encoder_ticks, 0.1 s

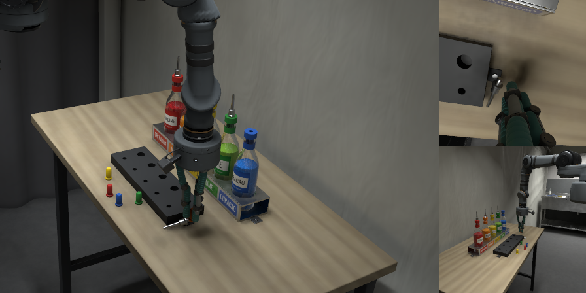R joints 34 -7 78 97 -2 5 -83, 501 -247 51, 1 -1 -100, 82 -57 1, 12. Torso joints 933. Camera -137 -1221 883, 51 71 -49, 84 -54 9
2437,1965,2936,3148,2027,2108,1106,12,933

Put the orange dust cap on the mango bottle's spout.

2406,1954,2852,3207,2012,2142,1146,7,933
